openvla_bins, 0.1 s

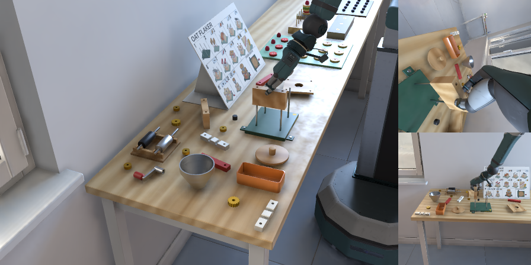R 227 -138 1454, -40 60 69, -50 48 -72, 8, tips 16 30 124, 16 61 126, 6 45 63. Base. Camera 849, -5 -84 -54

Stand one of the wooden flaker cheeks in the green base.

128 136 133 128 128 128 0 128 128 128 128 128 128 128 128 128 128 128 128
